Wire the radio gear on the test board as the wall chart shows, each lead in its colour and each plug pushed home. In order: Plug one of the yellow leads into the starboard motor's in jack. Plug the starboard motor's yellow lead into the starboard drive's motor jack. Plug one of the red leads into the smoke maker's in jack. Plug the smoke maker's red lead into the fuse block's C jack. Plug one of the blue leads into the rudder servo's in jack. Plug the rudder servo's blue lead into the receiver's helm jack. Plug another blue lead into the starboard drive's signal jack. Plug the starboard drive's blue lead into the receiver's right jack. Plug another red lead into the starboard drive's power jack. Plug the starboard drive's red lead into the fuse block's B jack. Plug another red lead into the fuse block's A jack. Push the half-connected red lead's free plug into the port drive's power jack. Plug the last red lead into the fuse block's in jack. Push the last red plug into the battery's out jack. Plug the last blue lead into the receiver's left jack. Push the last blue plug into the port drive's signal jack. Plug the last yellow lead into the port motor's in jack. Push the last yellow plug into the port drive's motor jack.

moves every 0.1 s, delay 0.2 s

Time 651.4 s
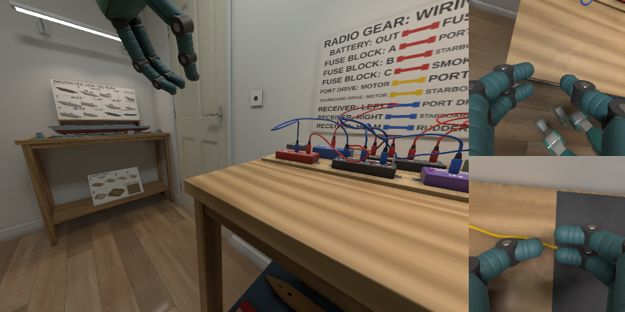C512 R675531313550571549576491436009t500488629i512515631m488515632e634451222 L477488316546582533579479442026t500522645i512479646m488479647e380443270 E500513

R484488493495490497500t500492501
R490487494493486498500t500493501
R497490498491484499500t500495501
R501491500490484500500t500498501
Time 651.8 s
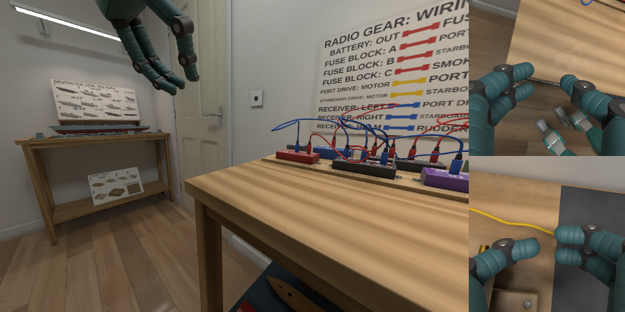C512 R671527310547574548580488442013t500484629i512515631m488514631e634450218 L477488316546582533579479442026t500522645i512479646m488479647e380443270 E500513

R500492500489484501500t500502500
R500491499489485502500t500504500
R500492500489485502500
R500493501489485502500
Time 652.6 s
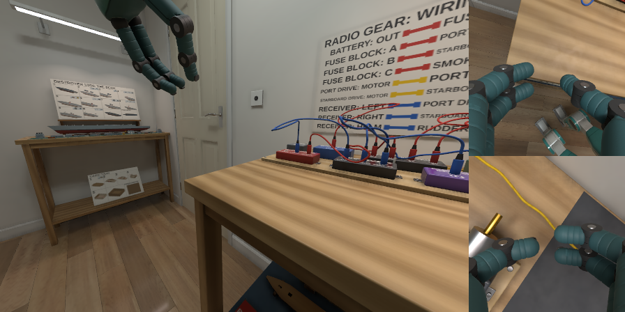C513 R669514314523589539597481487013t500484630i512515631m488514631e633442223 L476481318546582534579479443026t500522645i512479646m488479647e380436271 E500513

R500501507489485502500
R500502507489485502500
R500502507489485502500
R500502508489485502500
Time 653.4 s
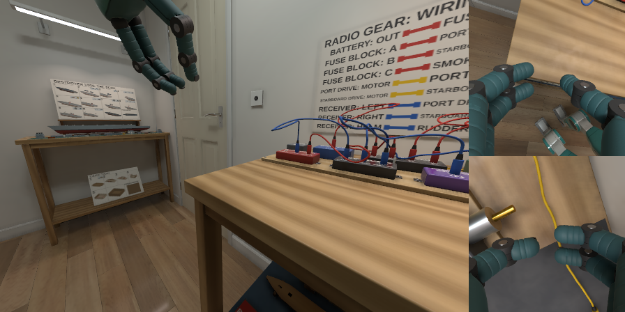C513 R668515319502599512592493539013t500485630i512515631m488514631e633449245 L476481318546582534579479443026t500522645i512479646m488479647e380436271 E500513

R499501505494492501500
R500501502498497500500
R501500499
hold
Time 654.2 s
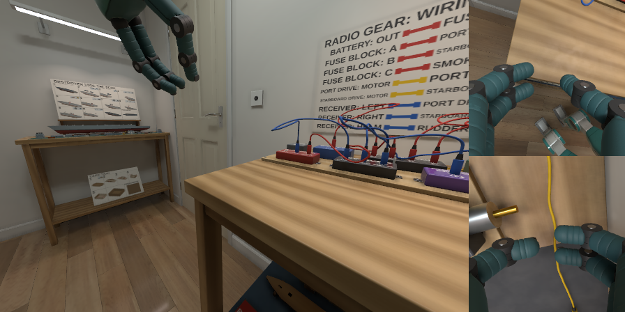C513 R668515321500600501585500553013t500485630i512515631m488514631e630453258 L476481318546582534579479443026t500522645i512479646m488479647e380436271 E500513

R503500498511515498500
R502500499511515498500
R502500498511514498500
R502500498511514498500
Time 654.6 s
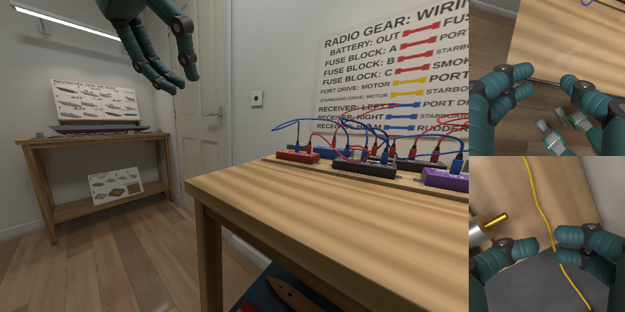C513 R670515321505599514593491535013t500485630i512515631m488514631e633450248 L476481318546582534579479442026t500522645i512479646m488479647e380436271 E500513

R503499498511514498500
R503500498511514498500
R502500499511515498500
R502500499511515498500
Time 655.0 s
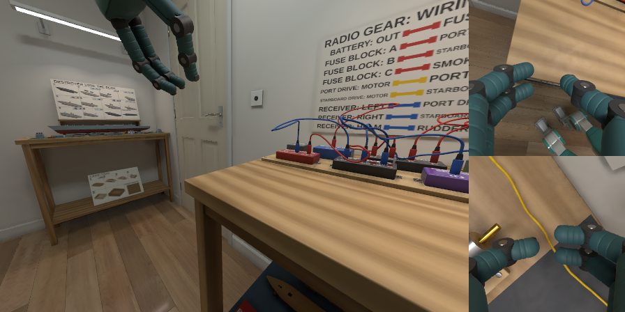C513 R671515321514594530598483509013t500485630i512515631m488514631e634447238 L476481318546582534579479443026t500522645i512479646m488479647e380436271 E500513

R502500498511514498500
R502500499511514498500e500498485
R502500499511514498500
R502500499511515498500
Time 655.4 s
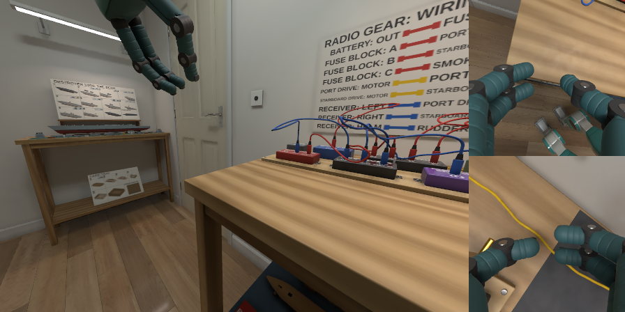C513 R672515320525588541597480484013t500485630i512515631m488514631e634444230 L476481318546582534579479443026t500522645i512479646m488479647e380436271 E500513

R502501498510515498500
R502500499511515498500
R502500500511515498500
R502500499511515498500
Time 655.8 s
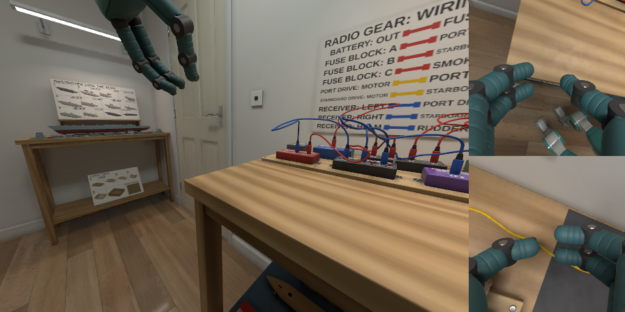C513 R673515320535581547591482463013t500485630i512515631m488514631e634443225 L476481318546582534579479443026t500522645i512479646m488479647e380436271 E500513

R502500500510513498500
R501500500506508499500
R500500500
R500500500501501500500
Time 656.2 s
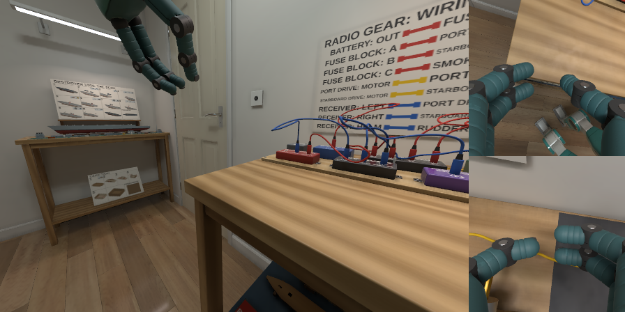C513 R675514320549571550579487441013t500485630i512515631m488514631e633442224 L476481318546582534579479443026t500522645i512479646m488479647e380436271 E500513

hold
hold
R505512504
R508524507499499500500
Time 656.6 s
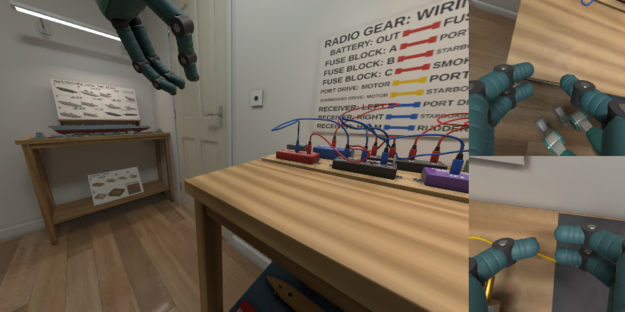C513 R675514320550570551579488439013t500485630i512515631m488514631e633442224 L476481318546582534579479443026t500522645i512479646m488479647e380436271 E500513

R506526506
R504521503500500500500
R501514501
R500509500
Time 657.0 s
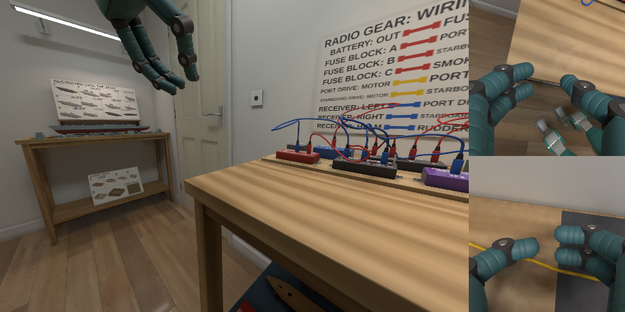C513 R677523322549571550579487440013t500485630i512515631m488514631e634445229 L476481318546582534579479443026t500522645i512479646m488479647e379436271 E500513

R500505500
hold
hold
R499503499m500501502
R498502499
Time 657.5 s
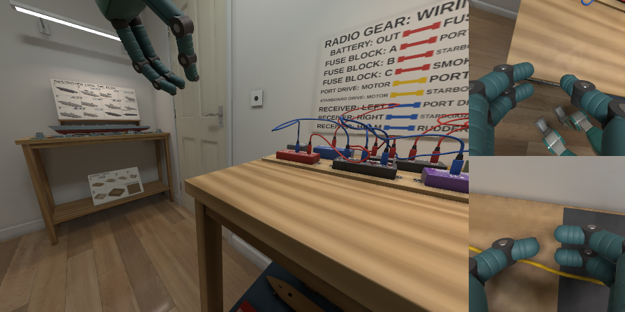C513 R678526323550570550579487440013t500485630i512515631m488514629e634446232 L476481318546582534579479443026t500522645i512479646m488479647e380436271 E500513

R494502495m500501503
R490502490
R487503487
R483503484t500498500
R481504484t500496500m500499499
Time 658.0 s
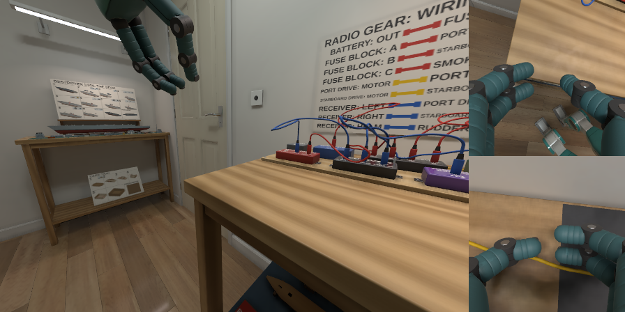C513 R676525321550571550577489438011t500487629i512515631m488515632e634445230 L476481318546582533579479443026t500522645i512479646m488479647e379436271 E500513

R482504487
R484499492t500494501
R483493492498494497500t500493501m500500499
R483487493496489498500t500492501
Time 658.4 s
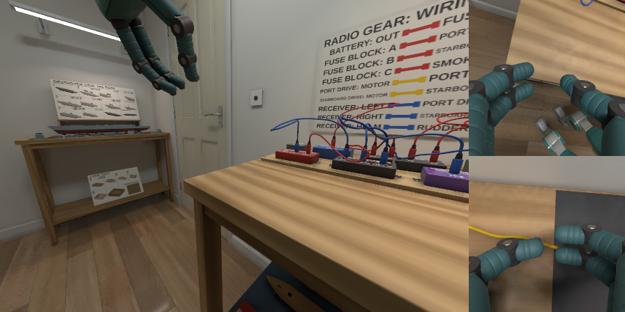C513 R675531312551572548575490435009t500489628i512515631m488515631e634450222 L477489316546582533579479442026t500522645i512479646m488479647e380443269 E500513

R488486495493486498500t500492502
R496489499491485499500e498497491
R501491500490485500500t500498501
R501491500489484501500t500503500
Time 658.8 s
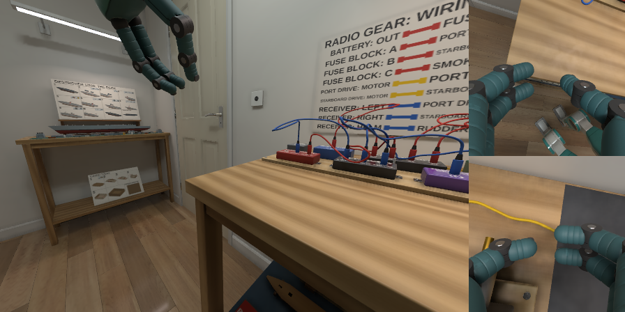C513 R670519314544576549584486447016t500481630i512515631m488515631e633440222 L476481318546582534579479443026t500522645i512479646m488479647e380436271 E500513

R501491499489485502500
R500492500489485502500
R500493500489484502500t500502499
R499495501489484502500
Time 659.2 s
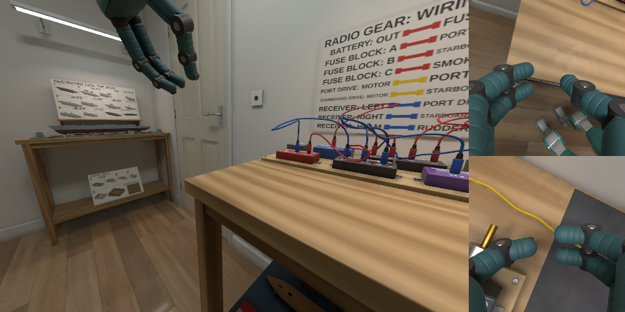C513 R669515314533583545593482467015t500483630i512515631m488515631e632440221 L476481318546582534579479442026t500522645i512479646m488479647e380436271 E500513

R499496503489485502500
R500498505489485502500
R501500506489485502500
R501501507489485502500
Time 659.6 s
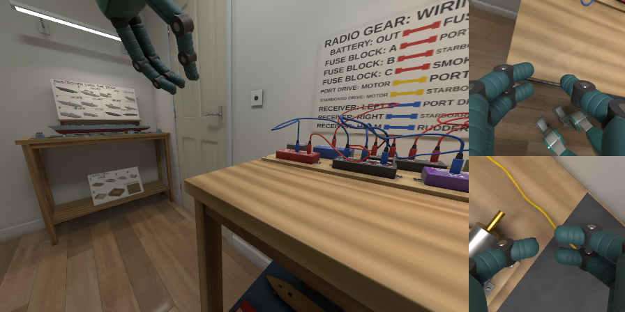C513 R669513315519592536598482496013t500484629i512515631m488515631e633442225 L476481318546582534579479443026t500522645i512479646m488479647e380436271 E500513

R501502507488485502500
R500502508488486502500
R500502508489486502500
R500502508489485502500
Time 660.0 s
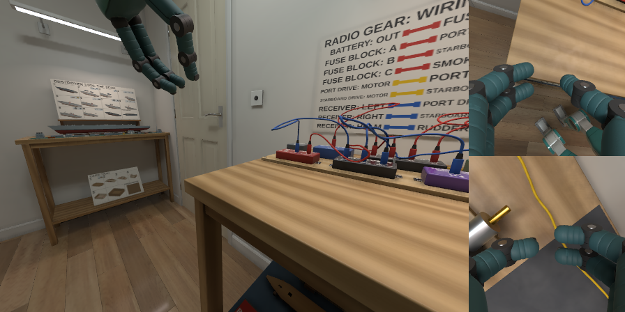C513 R669514317509597524597486519013t500484629i512515631m488515631e634446236 L476481318546582534579479443026t500522645i512479646m488479647e380436271 E500513

R500502508489485502500
R500502508489486502500
R501502507490487501500
R501501505494492501500
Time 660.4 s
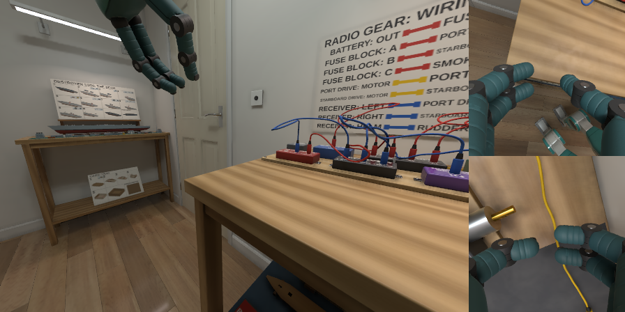C513 R668515320501600507590496544013t500484629i512515631m488515631e632451249 L476481318546582534579479443026t500522645i512479646m488479647e380436271 E500513

R500500502498497500500
hold
hold
R501512500500495500500e499499503
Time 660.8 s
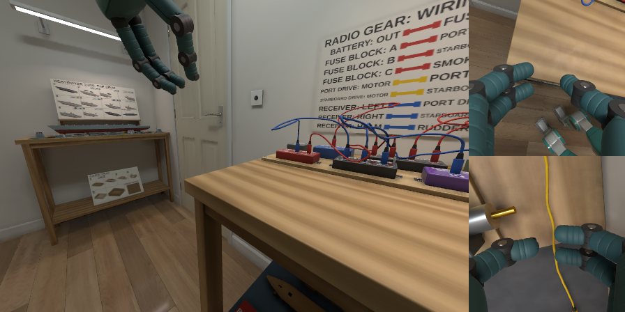C513 R668515322500600500584500553013t500484629i512515631m488515631e630454259 L476481318546582534579479443026t500522645i512479646m488479647e380436271 E500513

R502523500500491500500e500504503
R502524501500491500500
R502522500500494500500
R501516500
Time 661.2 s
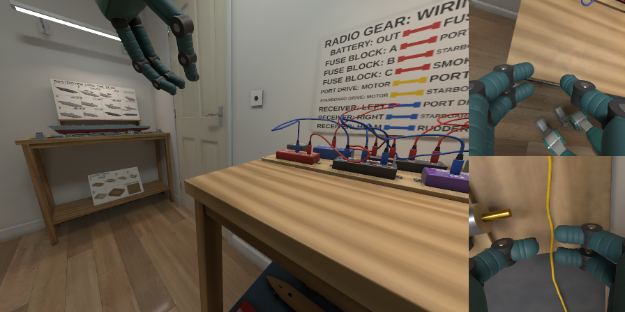C513 R669522322500600500580500560013t500484629i512515631m488515631e629455259 L476481318546582534579479443026t500522645i512479646m488479647e380436271 E500513

R500512500
R500509500
R500507500
R500505500
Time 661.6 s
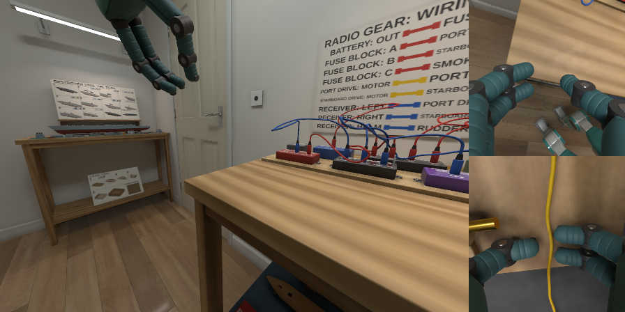C513 R669528322500600500577500563013t500484629i512514630m488515630e629458260 L476481318546582534579479443026t500522645i512479646m488479647e380436271 E500513

Rt500500501
Ri500500501m500500501
hold
Ri500501502
R500504500
R500503500t500503501i500497501m500497501
Rt500504501i500496501m500496501
Rt500504500i500495500m500495500
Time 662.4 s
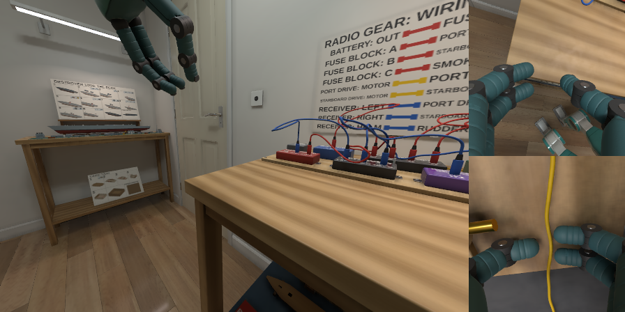C513 R670528322500600500578499563013t500484629i512514630m488514630e630459260 L476481318546582534579479443026t500522645i512479646m488479647e380436271 E500513

Rt500504500i500495500m500495500
Rt500504500i500495500m500495500
Rm500495500
Rt500503500i500496500m500495500
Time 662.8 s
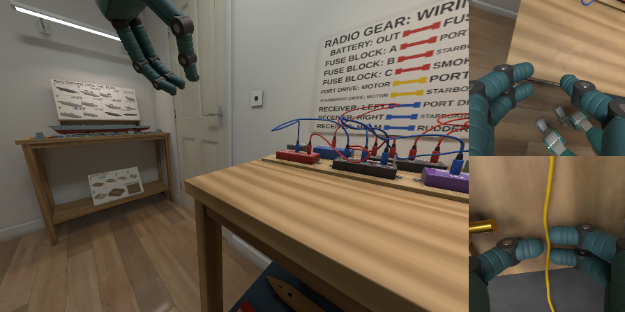C513 R670528322500600500578499563003t500489629i512509630m488509630e630459260 L476481318546582534579479443026t500522645i512479646m488479647e380436271 E500513

Rt500503500i500496500m500495500
Rt500504500i500496500m500495500
Ri500496500m500495500
Rt500499500i500495500
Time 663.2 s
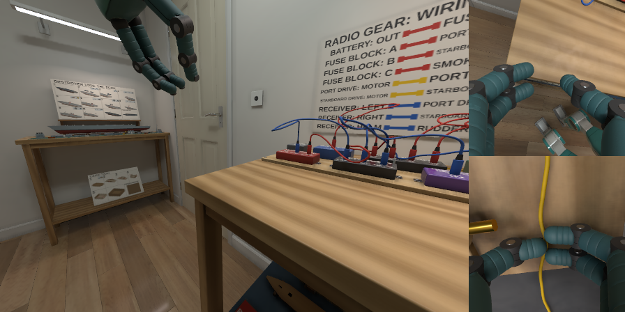C513 R670528322500600500578499563000t500491629i512506630m488505630e630459260 L476481318546582534579479442026t500522645i512479646m488479647e380436271 E500513

Rt500501499i500499499m500499499
Rt500503498i500498498m500497498
Rt500506497i500497498m500496498
Rm500496498
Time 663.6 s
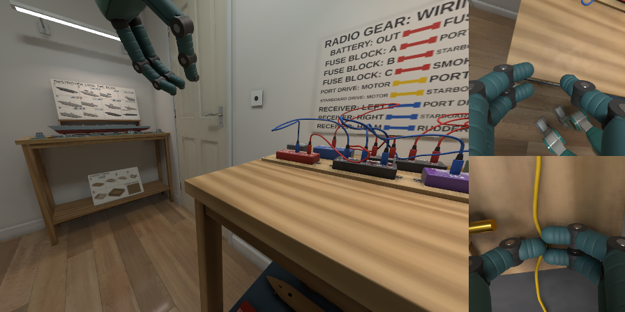C513 R670528322500600500578499563000t500491629i512504630m488504631e629459260 L476481318546582534579479443026t500522645i512479646m488479647e380436271 E500513

R500499500
R500495500
R500488500
R500480500
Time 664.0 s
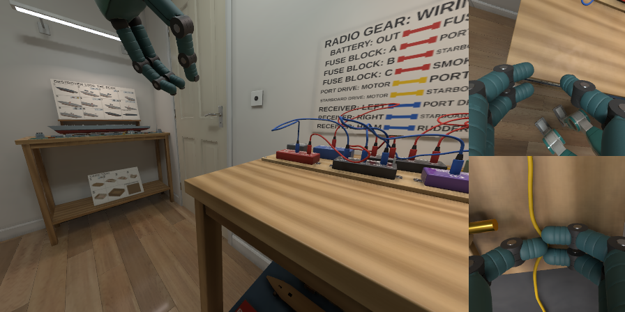C513 R670528322500600500577500563000t500492629i512504630m488504631e629459260 L476481318546582534579479443026t500522645i512479646m488479647e380436271 E500513

R500471500502499497500
R500463500505499494500
R499457499506499493500
R499454499506499493500
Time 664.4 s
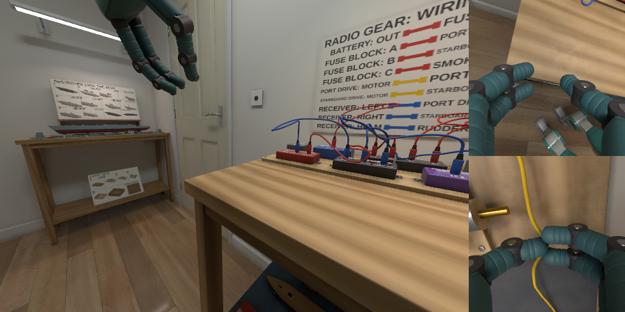C513 R670518322503600502577496564000t500492629i512504630m488504631e630455258 L476481318546582534579479443026t500522645i512479646m488479647e380436271 E500513

R499453500506499493500
R499452500506499493500
R499453500506499493500
R500452500506499493500
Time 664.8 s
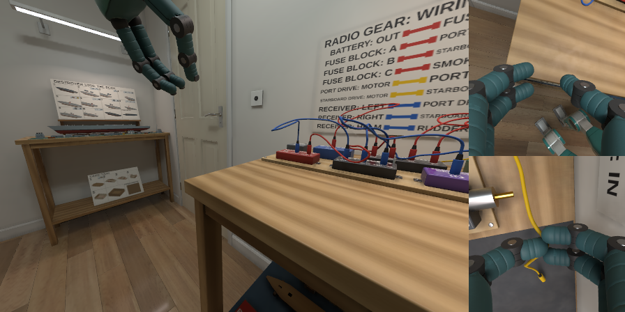C513 R669500322513599511575483564000t500492629i512504630m488504631e632448248 L476481318546582534579479443026t500522645i512479646m488479647e380436271 E500513

R499453500505499493500
R499453500506499492500
R499453500506499492500
R500453500506499493500
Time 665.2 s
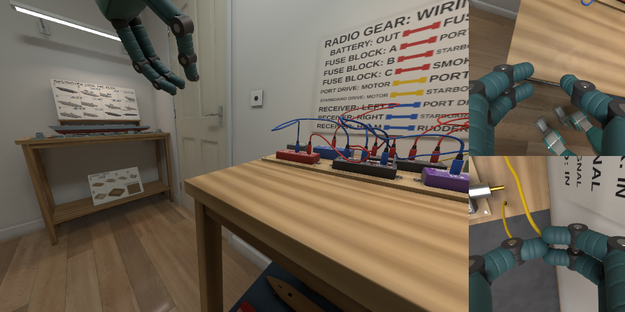C513 R669476322524595521571468563000t500492629i512504630m488503630e632444243 L476481318546582534579479443026t500522645i512479646m488479647e380436271 E500513

R499453500506499493500
R499453500506499492500
R499453501505499492500
R498454501505499493500e494491511
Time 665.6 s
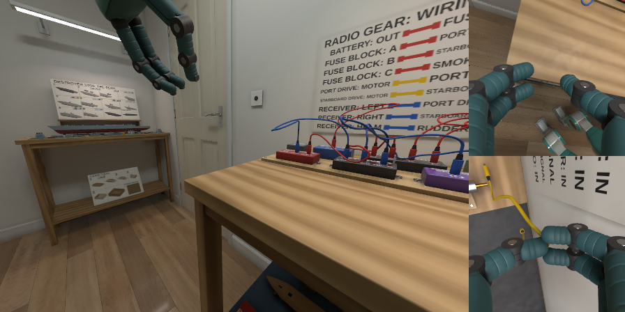C513 R669458322533590529566456561000t500492629i512504630m488503630e631442243 L476481318546582534579479443026t500522645i512479646m488479647e380436271 E500513

R494456504505498494500e493488514
R490457507504498495500e490487519
R486462512501496497500e485484526
R481465517500495498500
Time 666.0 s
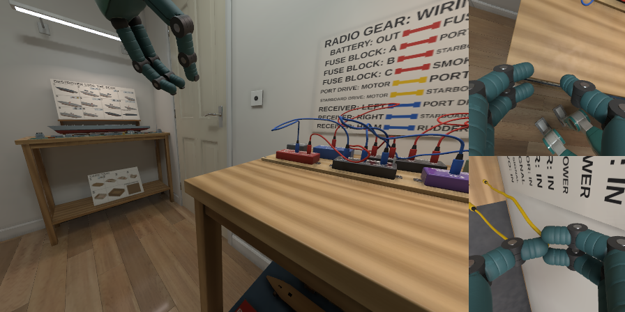C513 R668435323541583538559444558000t500492629i512503630m488503630e629438248 L476481318546582534579479443026t500522645i512479646m488479647e380436271 E500513

R476469520500494499500
R472475521500493499500
R467485523499491499500
R462492526499489499500
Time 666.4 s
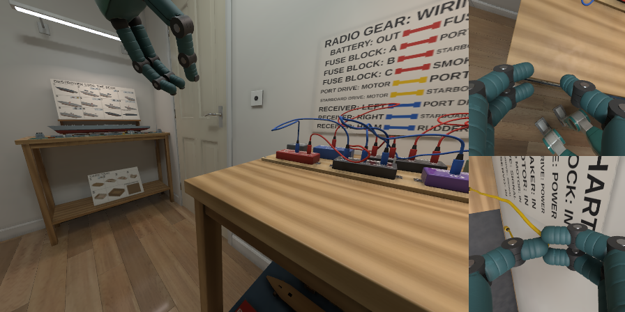C513 R658421330539582542553443563000t500492629i512503630m488503630e621430259 L476481318546582534579479443026t500522645i512479646m488479647e380436271 E500513

R459498528499489499500
R457500527500489499500
R457501524500489499500e491498511
R458501521499489499500
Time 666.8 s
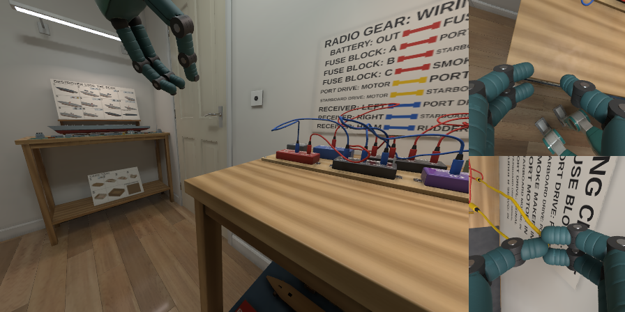C513 R641418342534582546541443571000t500492629i512503630m488503630e614427267 L476481318546582534579479443026t500522645i512479646m488479647e380436271 E500513

R460500519499489500500
R459500518500489500500
R460500516500490500500
R463501515500491500500
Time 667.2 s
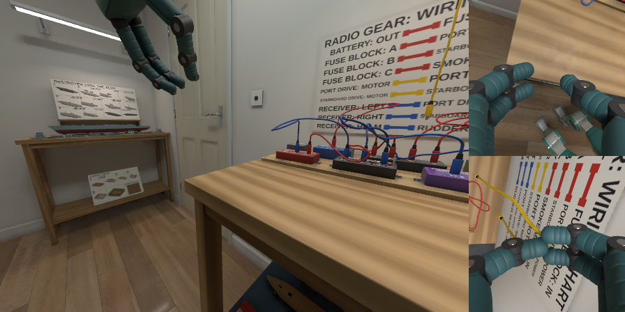C513 R623417351527582551528443577000t500492629i512503630m488503630e609426273 L476481318546582534579479443026t500522645i512479646m488479647e380436271 E500513

R477500509500494500500
hold
R500500500
hold
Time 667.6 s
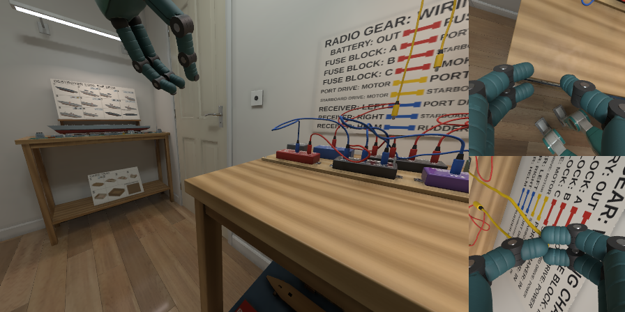C513 R610418357522582553519443580000t500492629i512503630m488503630e605426277 L476481318546582534579479443026t500522645i512479646m488479647e380436271 E500513

hold
hold
hold
hold
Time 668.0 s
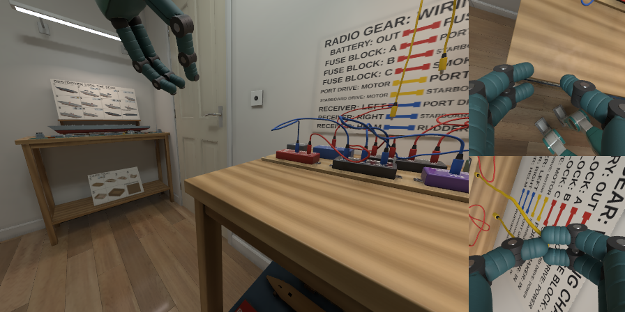C513 R610418357521582553520443580000t500492629i512503630m488503630e605426277 L476481318546582534579479443026t500522645i512479646m488479647e380436271 E500513

hold
hold
hold
hold
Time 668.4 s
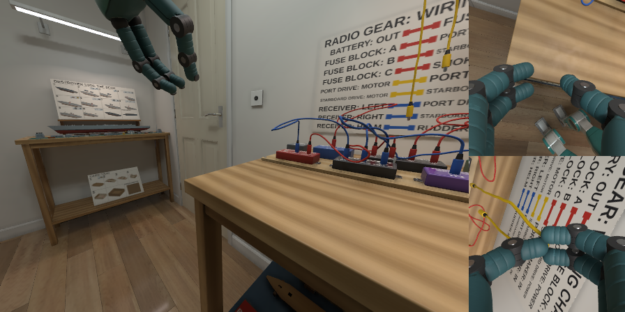C513 R610418357521582553520443580000t500492629i512503630m488503630e605426277 L476481318546582534579479443026t500522645i512479646m488479647e380436271 E500513

hold
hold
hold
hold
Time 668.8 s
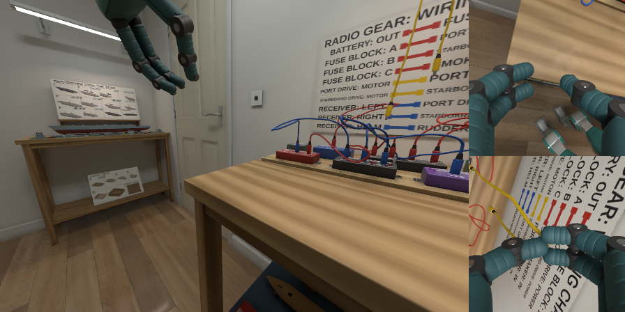C513 R610418357521582553520443580000t500492629i512503630m488503630e605426277 L476481318546582534579479443026t500522645i512479646m488479647e380436271 E500513

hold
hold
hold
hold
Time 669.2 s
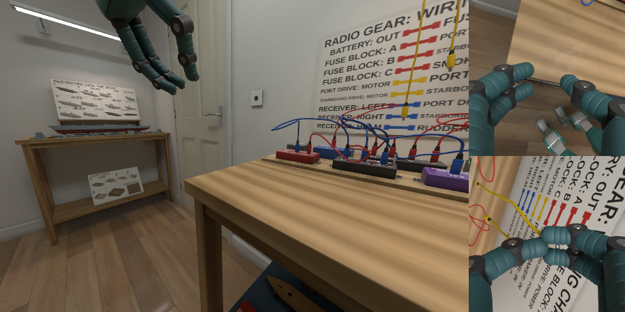C513 R610418357521582553520443580000t500492629i512503630m488503630e605426277 L476481318546582534579479443026t500522645i512479646m488479647e380436271 E500513

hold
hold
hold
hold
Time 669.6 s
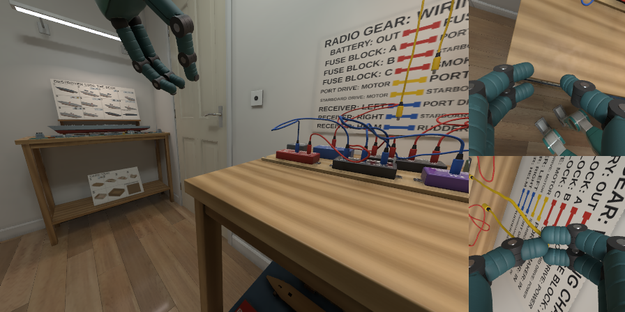C513 R610418357521582553520443580000t500492629i512503630m488503630e605426277 L476481318546582534579479443026t500522645i512479646m488479647e380436271 E500513

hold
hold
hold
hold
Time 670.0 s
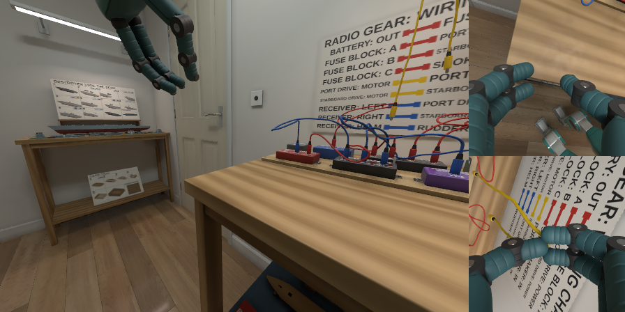C513 R610418357521582553520443580000t500492629i512503630m488503630e605426277 L476481318546582534579479443026t500522645i512479646m488479647e380436271 E500513

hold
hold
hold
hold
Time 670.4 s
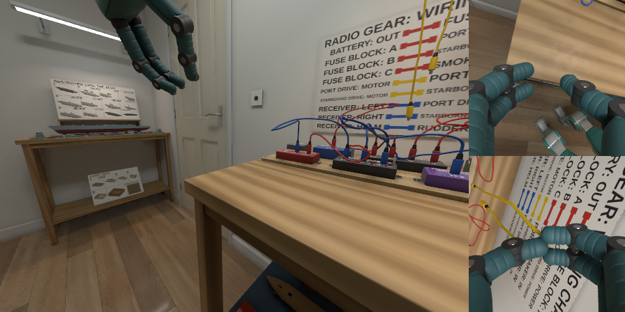C513 R610418357521582553520443580000t500492629i512503630m488503630e605426277 L476481318546582534579479443026t500522645i512479646m488479647e380436271 E500513

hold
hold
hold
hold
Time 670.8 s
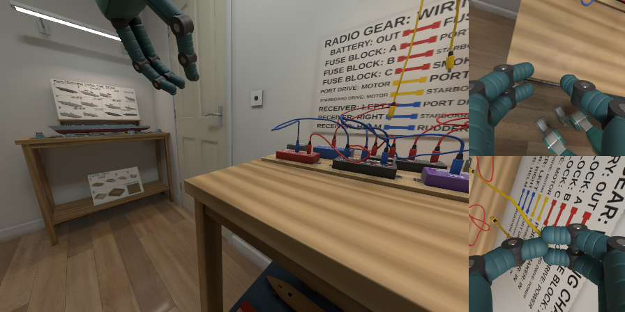C513 R610418357521582553520443580000t500492629i512503630m488503630e605426277 L476481318546582534579479443026t500522645i512479646m488479647e380436271 E500513

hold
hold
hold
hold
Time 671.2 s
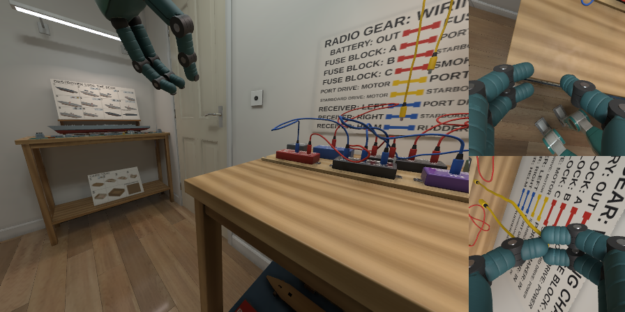C513 R610418357521582553520443580000t500492629i512503630m488503630e605426277 L476481318546582534579479443026t500522645i512479646m488479647e380436271 E500513

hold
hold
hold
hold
